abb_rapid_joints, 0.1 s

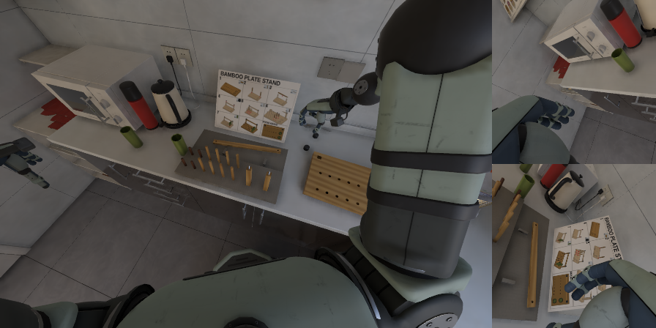R joints 145 -5 -47 108 -61 -11 -28, 495 -296 1107, -1 0 -100, 88 47 -1, 38, tips 13 13 105, 20 64 106, 5 64 105, -9 34 56. L joints 168 0 -44 121 -12 -12 1, 415 452 1155, 0 0 -100, -82 -57 0, 81, tips 13 10 103, 18 -89 104, 3 -89 105, -11 -90 102. Torso joints 781. Base. Head -10 56. Camera 123 -12 1502, 54 -10 -84, -17 -98 0
T_ROB_R: MoveAbsJ [144.9,-4.9,-46.6,108.2,-61.4,-10.8,-28.5], vmax, fine, tool0;
T_ROB_R: g_MoveTo 38.4;
T_ROB_R: Set_thumb [12.8,13.1,104.7];
T_ROB_R: Set_index [19.7,63.8,105.6];
T_ROB_R: Set_middle [5.1,64.4,105.3];
T_ROB_R: Set_ring [-8.5,33.7,55.5];
T_ROB_L: MoveAbsJ [167.9,0.4,-43.5,120.8,-11.7,-12.2,1.3], vmax, fine, tool0;
T_ROB_L: g_MoveTo 80.6;
T_ROB_L: Set_thumb [12.7,10.3,103.3];
T_ROB_L: Set_index [17.7,-89.0,104.3];
T_ROB_L: Set_middle [3.3,-89.5,105.3];
T_ROB_L: Set_ring [-10.6,-90.1,102.1];
Set_torso [781.4];
Set_base [0.0,0.0,0.0];
Set_head [-10.1,56.5];

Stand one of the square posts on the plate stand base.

T_ROB_R: MoveAbsJ [143.0,-8.5,-41.3,107.7,-61.5,-8.8,-29.1], vmax, fine, tool0;
T_ROB_R: g_MoveTo 32.7;
T_ROB_R: Set_thumb [12.8,15.1,104.7];
T_ROB_R: Set_index [19.7,63.8,104.6];
T_ROB_R: Set_middle [5.1,63.4,105.3];
T_ROB_R: Set_ring [-7.5,33.7,55.5];
T_ROB_L: MoveAbsJ [168.0,0.4,-43.6,120.8,-11.7,-12.3,1.3], vmax, fine, tool0;
Set_base [0.1,0.1,0.0];
